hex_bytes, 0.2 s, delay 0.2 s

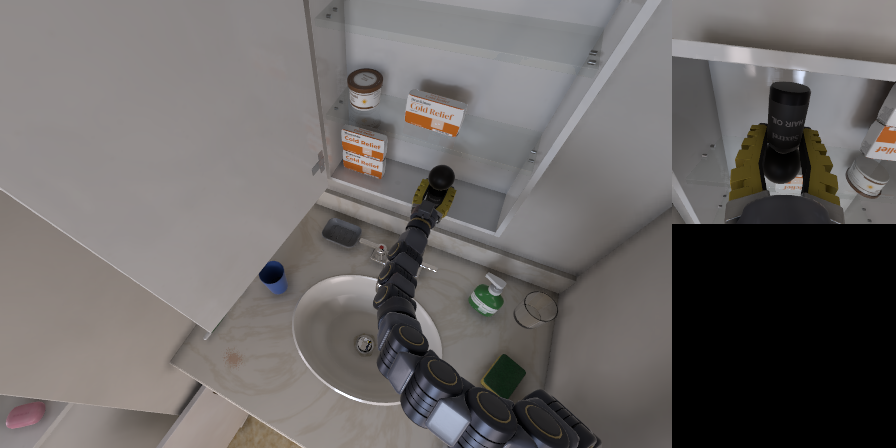R 173 544 427, 48 1 88, -88 0 48, 33. Camera 616, -6 84 54, 100 7 0

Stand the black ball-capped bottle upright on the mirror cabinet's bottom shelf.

85F7FE8D8800800800F53
